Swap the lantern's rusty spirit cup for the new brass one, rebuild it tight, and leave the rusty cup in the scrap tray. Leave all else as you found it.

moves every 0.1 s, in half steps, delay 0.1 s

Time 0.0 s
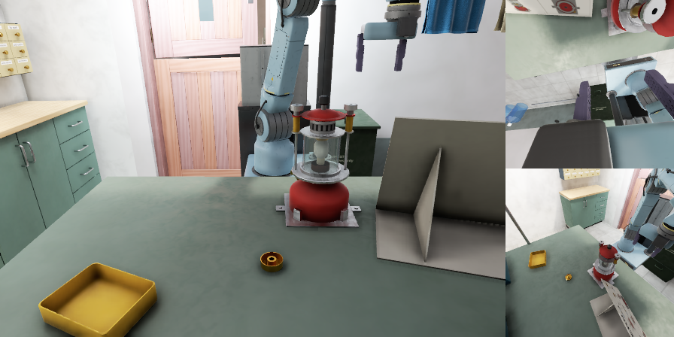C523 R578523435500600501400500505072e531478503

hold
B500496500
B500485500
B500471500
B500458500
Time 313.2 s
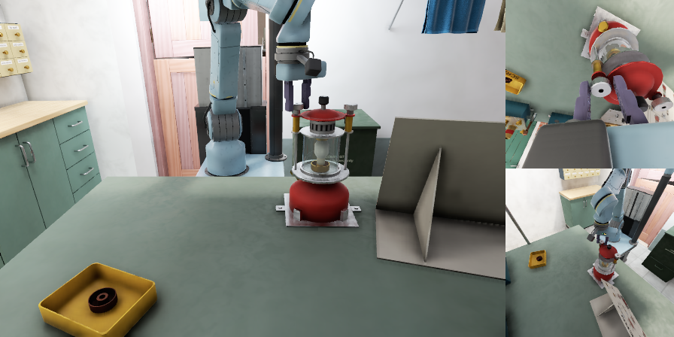C523 R519541422500600500582500558035e483481496

R510500490500398502500
R513498494500396500500
R514500499500396500500
R516500501500392502500
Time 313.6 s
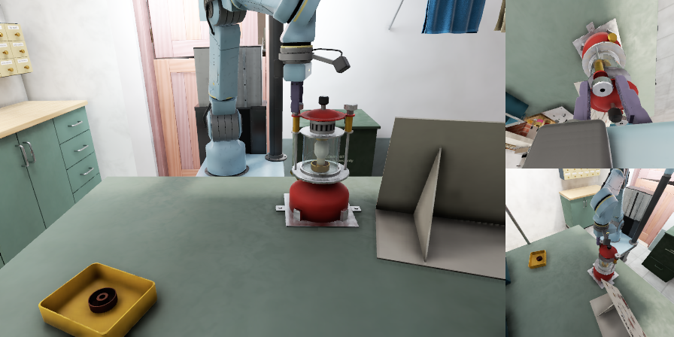C523 R522540420500600500519500598035e482482492

R516500503500394502500e488504488
R515500507500394502500e486504489
R511500508500396500500
R510500512500396500500
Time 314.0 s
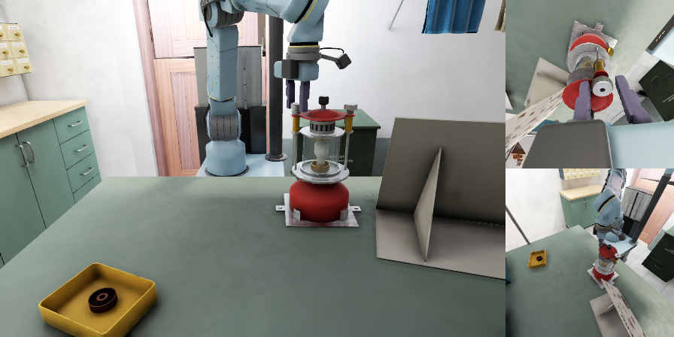C523 R525540421500600500441500581035e480483490

R508500514500394502500
R505500515500392502500
R503500517500394502500
R499500516500396502500
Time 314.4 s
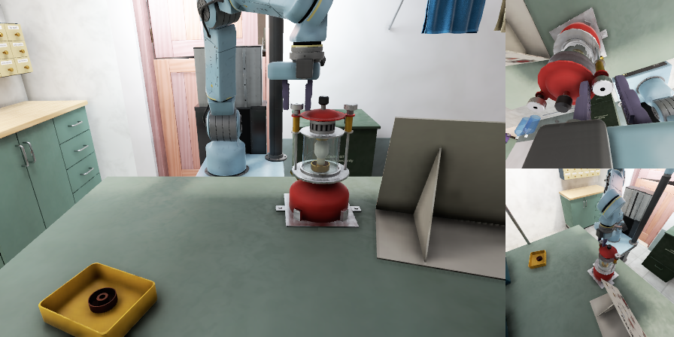C523 R527540424500600500401500514035e478483490

R495500515500396502500e480500500
R492502513502400500500e476500498
R490500510502400500500e480498500
R490500510500400500500e481498503
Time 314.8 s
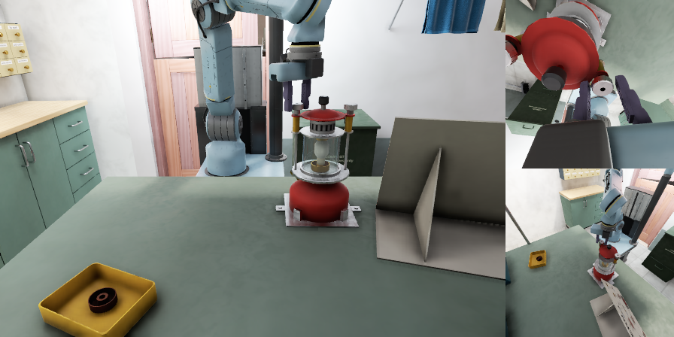C523 R526540427500600500421500439035e474483490

R489500506500400502500e480500500
R487500504500402502500e478502496
R486500501500398500500e477504494
R484500499500398500500e475506491
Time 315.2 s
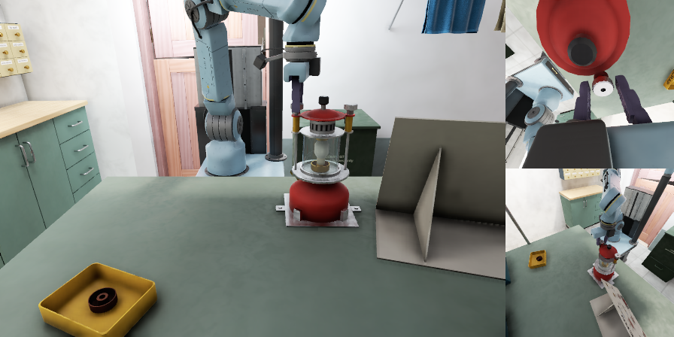C523 R523540429500600500484500401035e469483490

R487500496500398500500
R489500492500398502500
R490500490500402502500
R494500489502414500500
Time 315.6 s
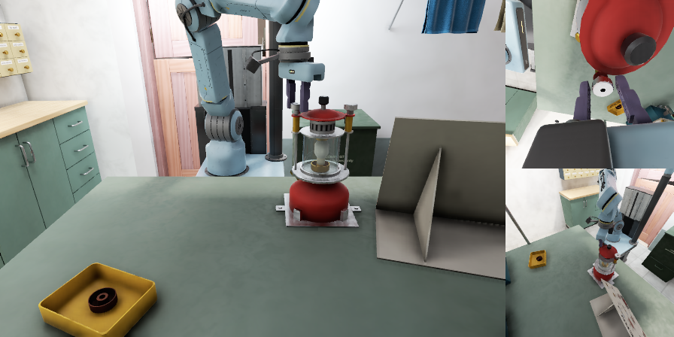C523 R520540428500600500559500419035e464485488

R497500491502440500482
R504502499500502500500
R507500505498556500500e509496508
R507500507500586500500
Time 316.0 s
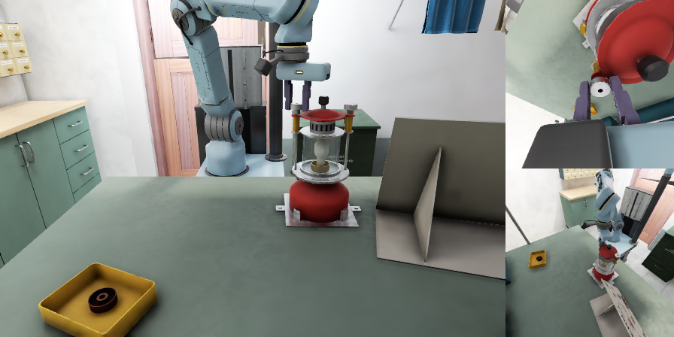C523 R520540426500600500584500446026e462486485

R509498508500598498500
R511498506498602498500
R511498504498602498500
R512498502498604498500
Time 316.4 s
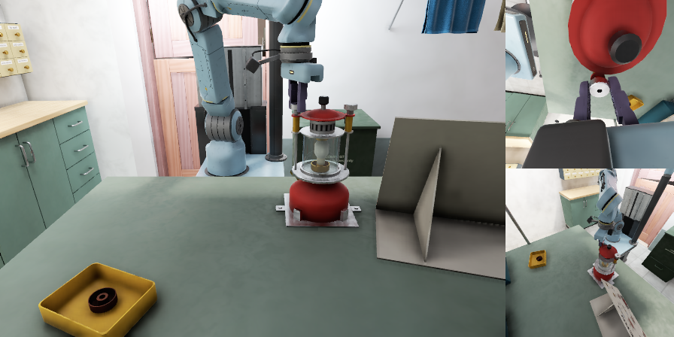C523 R522540428500600500530500405025e467484488

R510498500498602500500
R511498498500600500500
R509498496498602500500e514498500
R509498494498602500500
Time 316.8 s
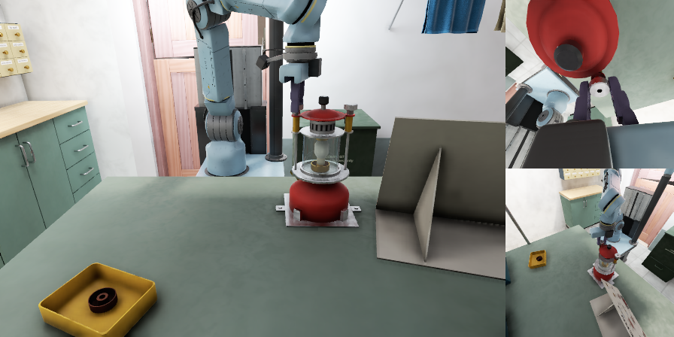C523 R524540427500600500454500411025e472483490

R505498493498600498500
R506498491498600498500
R504498491500602498500
R502498490500604498500
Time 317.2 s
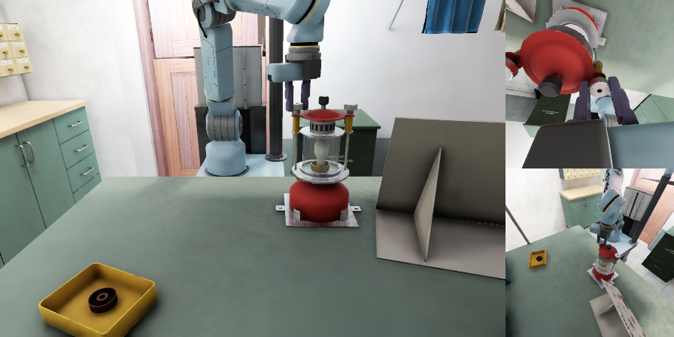C523 R526541425500600500405500469025e475483490

R498498489500604498500
R496496489500606498500
R494496491500606498500
R491496492498606498500
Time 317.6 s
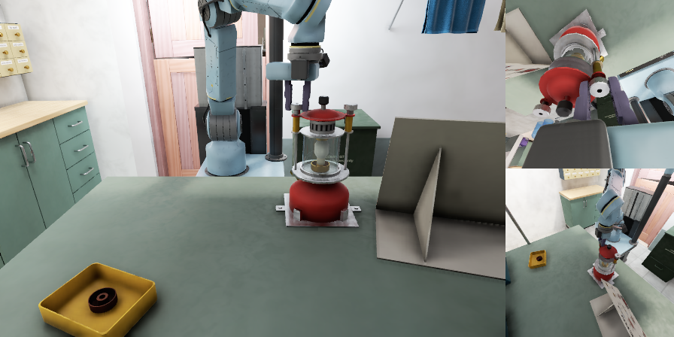C523 R525541423499600500411499546025e479483490

R491496494498606498500
R489496496500606498500e503498505
R488496498500608498500e501498506
R488496500498606498500
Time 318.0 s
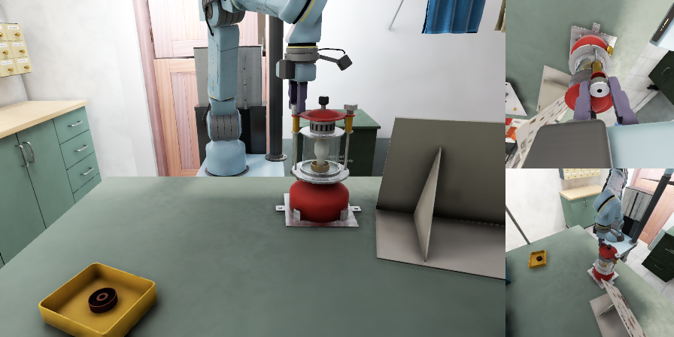C523 R523541421500600500472500596025e481483491

R487496502498606498500
R489496504500604498500
R489498506500604500500
R491496506500594498500
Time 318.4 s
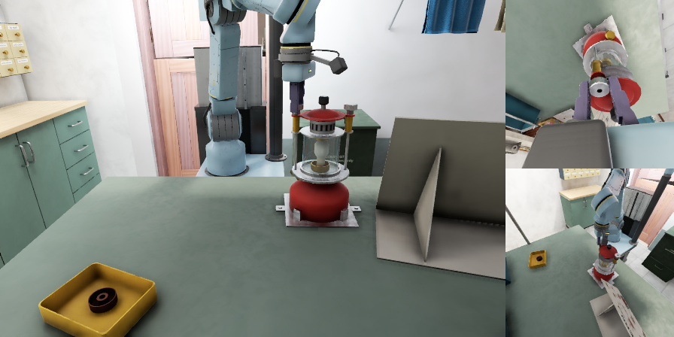C523 R521541422500600500551500586025e482482494

R493496507500584498500
R495496507500564500500
R497496504500532500500
hold
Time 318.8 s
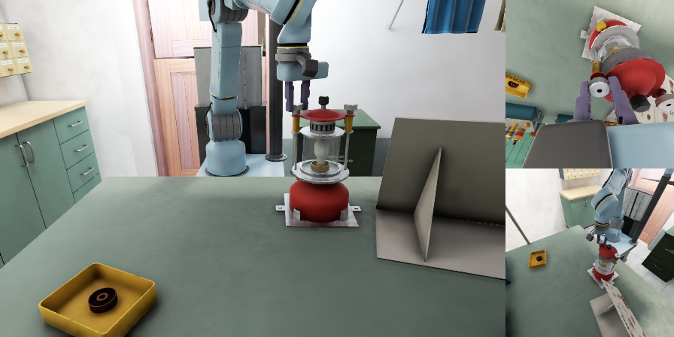C523 R520541423500600500591500540025e484481497

hold
R499496496500466500510
R499496492500434500509
R502498488500416500500
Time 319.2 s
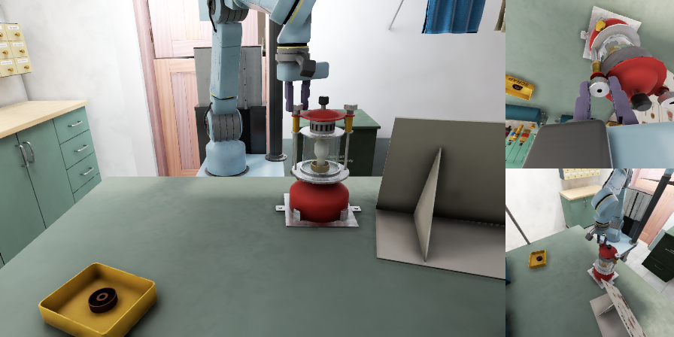C523 R520541423500600500589500546027e484481497

R508502487500402500500
R512502490500396502500e490508478
R513500494500396502500
R514502499500396502500
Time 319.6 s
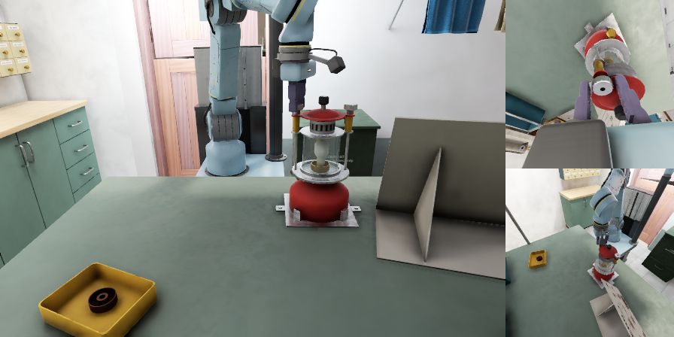C523 R521540421500600500537500593034e482482493

R516502501500396502500
R515500505500394502500
R513500506502396500500
R512500510502396500500
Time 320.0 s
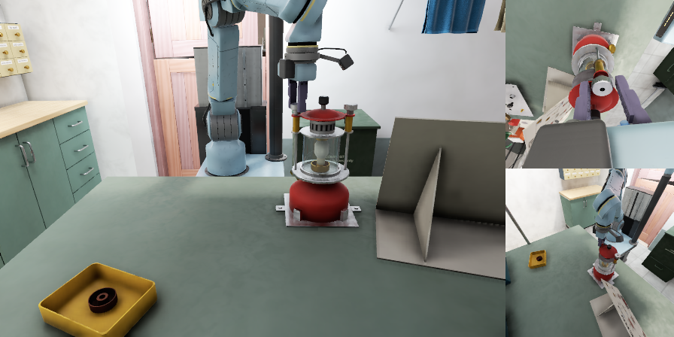C523 R524540421500600499459501591034e481483491

R510500512500392502500e485502493
R508500514500394502500
R504500513500394502500
R503502515500394500500
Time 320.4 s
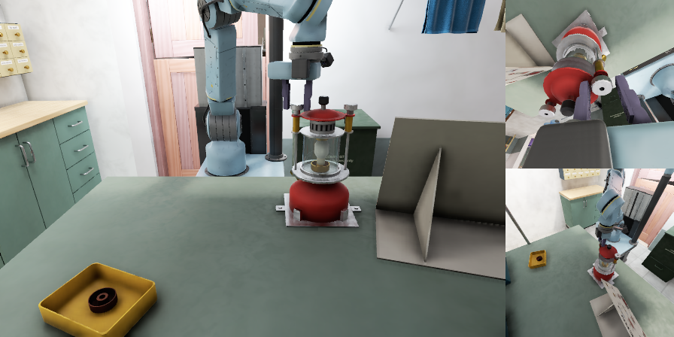C523 R526540423500600500406500534034e478484489

R499500516500398500500
R495500515500400502500
R493500515500398502500
R492500511500398502500e478500498
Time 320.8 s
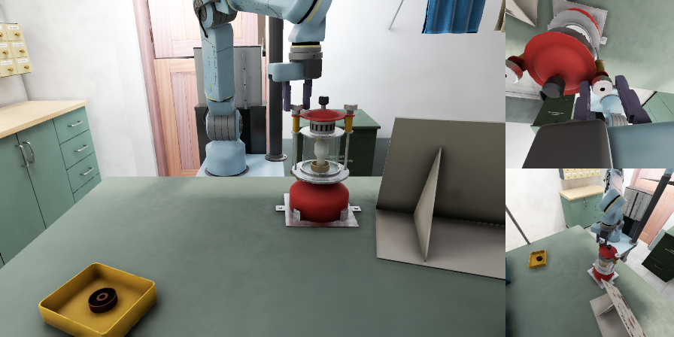C523 R526540426500600500410500457034e475483491

R488500508500398502500
R487500506502400500500
R487500506502398500500
R486502501500398500500
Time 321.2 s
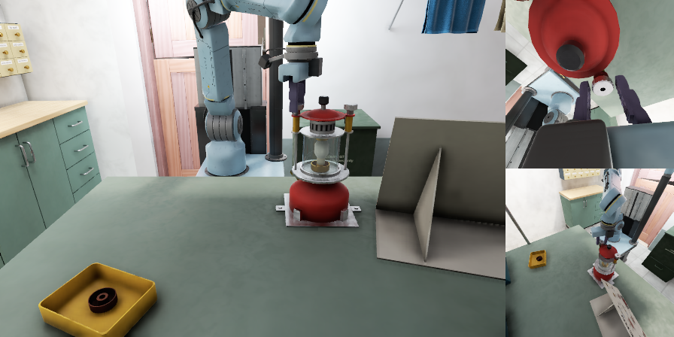C523 R524540429500600500466500406034e471483490

R484500499500400500500e473506491
R487500496500400502500e473510483
R489500492500400502500e475512479
R492500490500402500500
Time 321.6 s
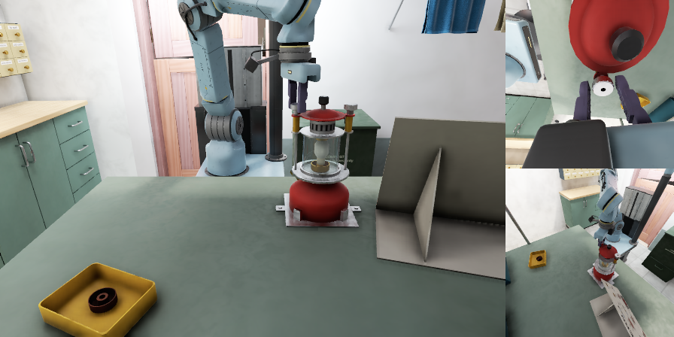C523 R521540428500600500542500409034e465484488

R494500489500412500500
R497500491500440500483
R502500498500500500500
R506500503500556500500
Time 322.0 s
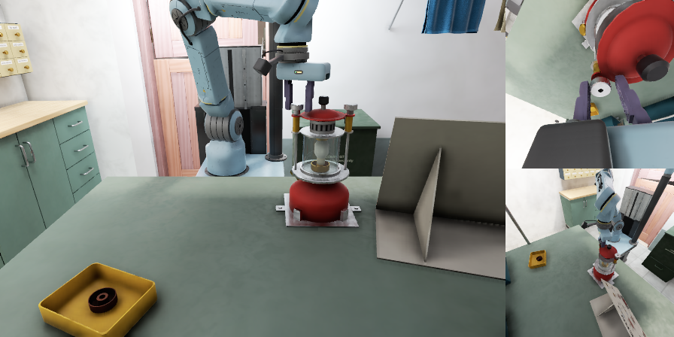C523 R520540426500600500587500451034e461487484

R509500508500586500500
R509500508500600498500
R511500506500602498500e518492513
R511500504500600500500e519494509
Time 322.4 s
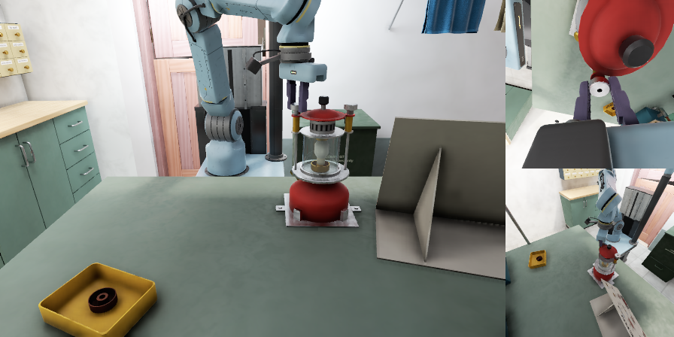C523 R521540427500600500547500412025e466484488

R512500502500602500500e521494510
R510500500500602498500
R511500498498602498500
R509500496498602500500
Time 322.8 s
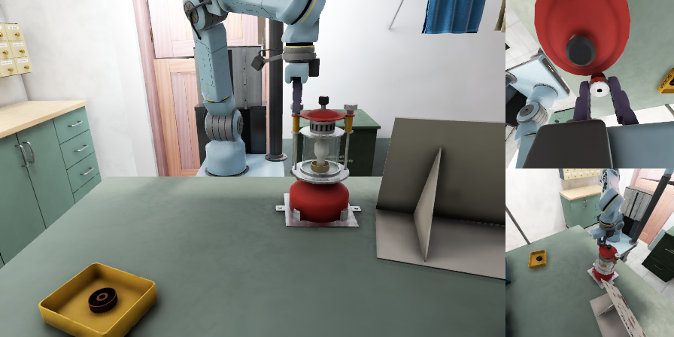C523 R523540428500600500472500404025e470483489

R509500494500602500500
R507498493500602500500
R506498491500602498500
R504498491500602498500
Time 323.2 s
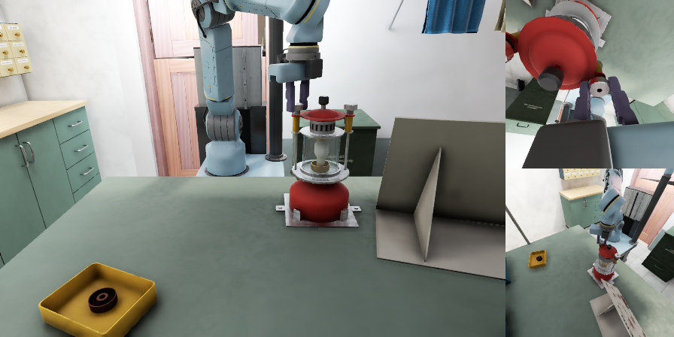C523 R525541426500600500413500451025e475483490

R502498490498606498500e511502498
R498498489498606498500
R496498489500606498500
R494498491500606498500
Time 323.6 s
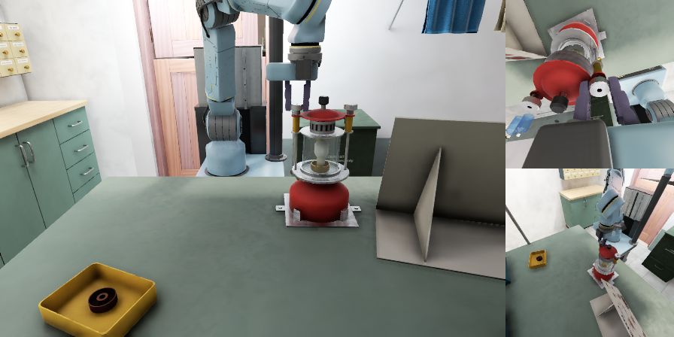C523 R526541424500600500404500527025e478483490

R491498492500604498500
R491498494500606498500
R489498496498608498500
R488498498498606498500
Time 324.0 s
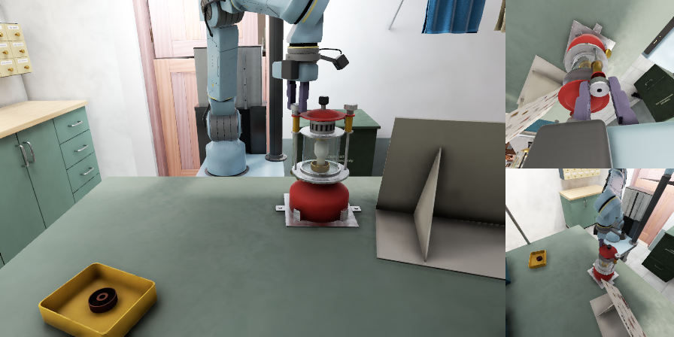C523 R524541422499600500453499588025e481483491

R488498500498606498500
R487498502498604498500
R489498504498606498500
R489498506500602498500
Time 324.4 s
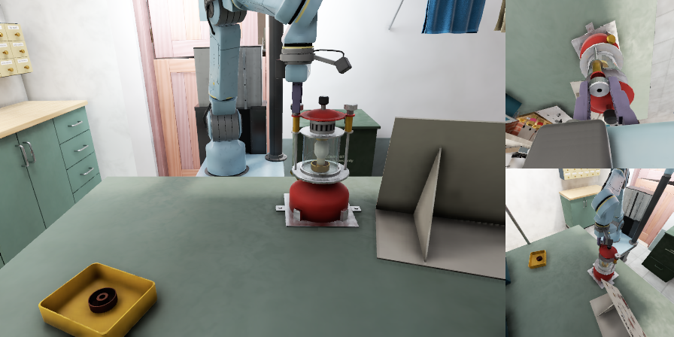C523 R522541421500600500532500595025e482482494

R491498506500594498500e498494512
R493498507500584500500
R495498507500564500500
R497498504500532500500
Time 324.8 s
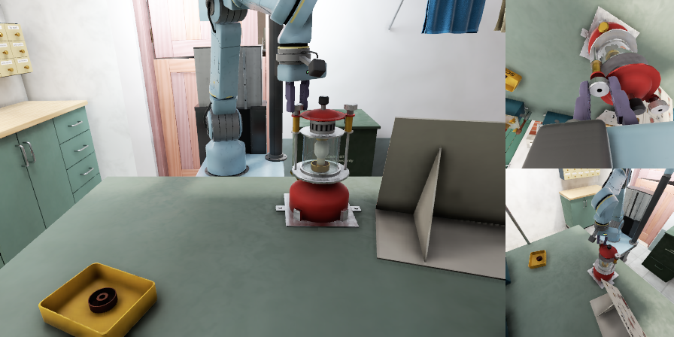C523 R520541423500600500587500550025e483481496

hold
hold
R499498496500466500510
R499498492500434500509
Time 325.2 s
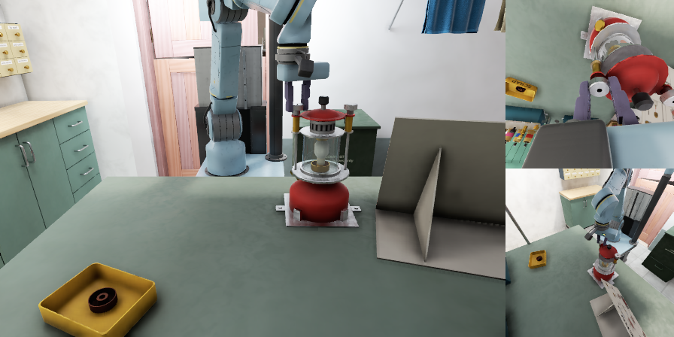C523 R520541423500600500593500537025e483481497

R502498488500414500500
R508500487500404500500
R510502490500400502500
R513500494500394502500
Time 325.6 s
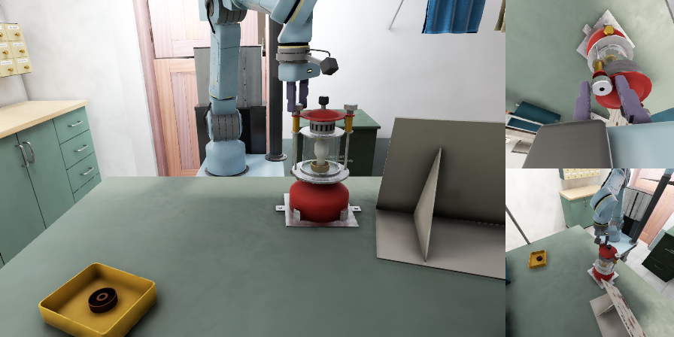C523 R520541421500600500555500583034e482482494

R516500499500396500500e489508484
R516500501500396500500e488506486
R513500504500396502500e492504488
R515500507500392502500
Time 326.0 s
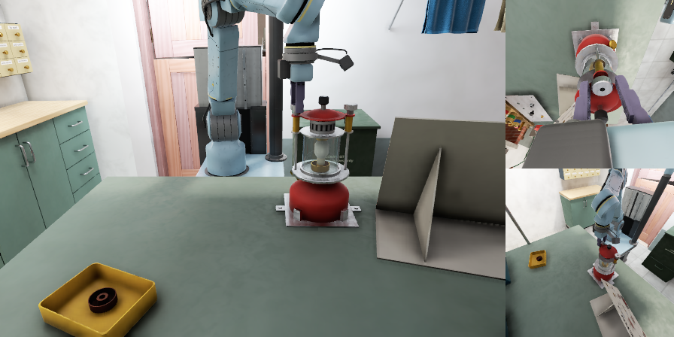C523 R523540420501600500479500598034e481483491

R511502508500394502500
R510500512500394502500
R508500514500396502500
R505500515502394502500
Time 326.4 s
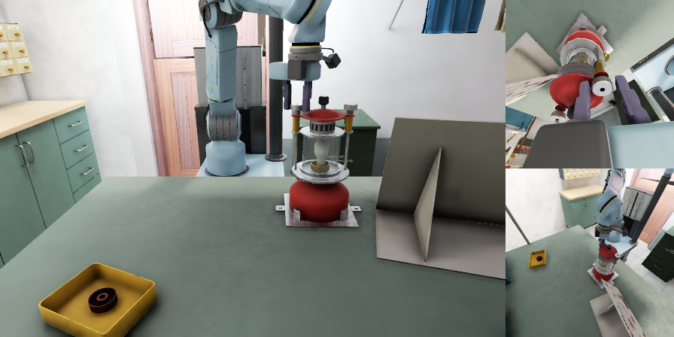C523 R526541422500600500415500552034e479483490

R503502517502394502500
R499500516500394500500e480498500
R495500515500392500500e475498502
R492502513500394500500e479498502
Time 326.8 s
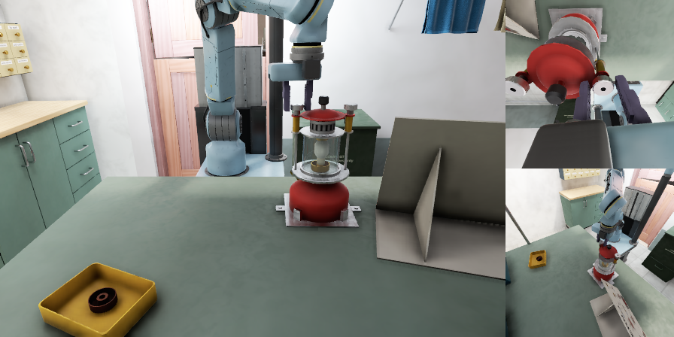C523 R527540426500600500403500474034e476483490

R492500513500396502500e481498503
R488500510500398502500
R487500506500400500500
R487500504500402500500
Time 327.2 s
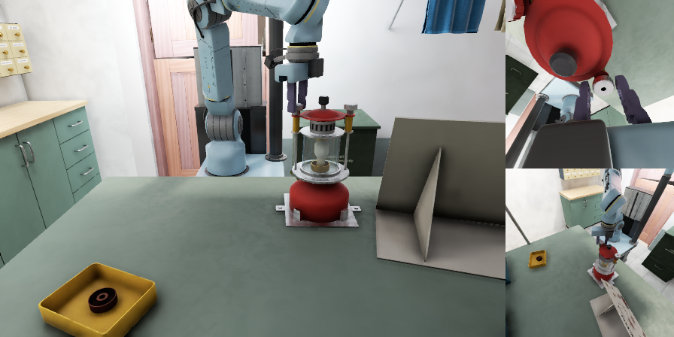C523 R525541428500600500451500413034e471483490

R486500501500400502500
R486500500500400502500e474508487
R487500496502398500500
R487500492502398500500
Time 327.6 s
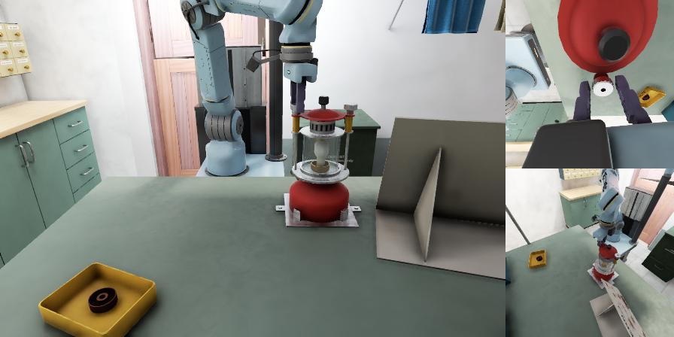C523 R522541429500600500525500403034e466484489

R492500488500402500500
R494500489500414500500
R499500492500446500483
R502500498500508500500
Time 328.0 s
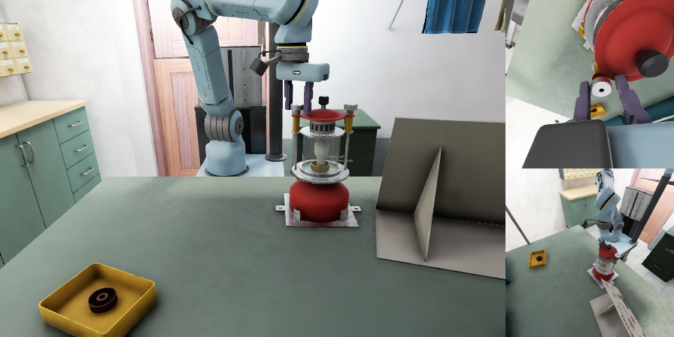C523 R519540427500600500583500445034e462486485

R505500505500560500500
R509500508500588500500e516490515
R511500508500598500500e518490515
R511500506500602500500e522490516
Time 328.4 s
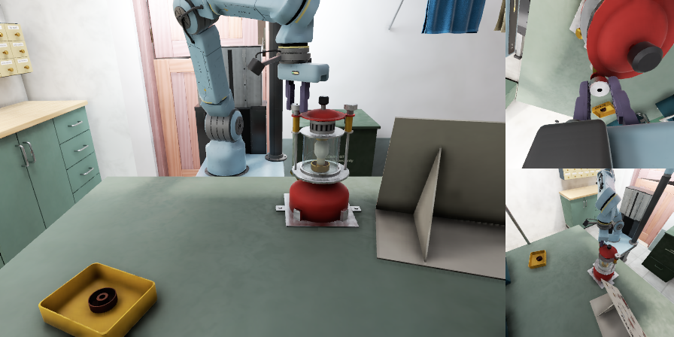C523 R520541427500600500562500421026e464485486

R511500504500600500500e522492514
R512500502498602498500
R512500500498602498500
R511500498500600500500
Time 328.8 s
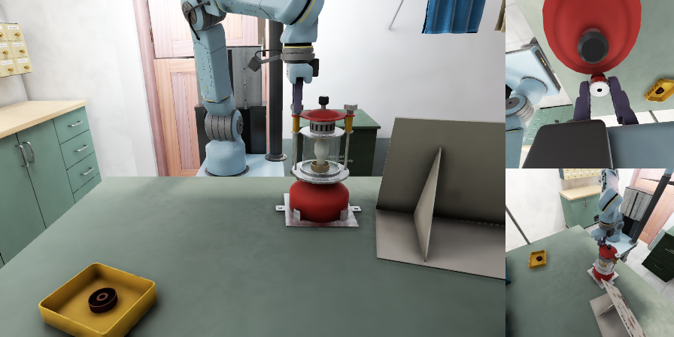C523 R523541428500600500488500401025e469483489

R511500496500600500500
R509500494500602500500
R508500491500604498500
R506500491498600498500
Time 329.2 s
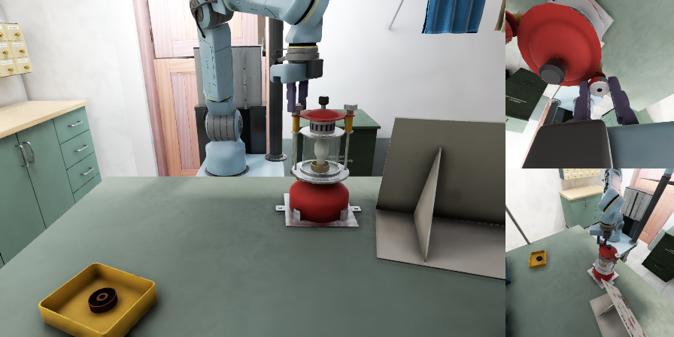C523 R525541427500600500422500437025e474483490

R504498491498600498500e511502498
R500498488500604498500
R498498489500604498500
R496498489500606498500
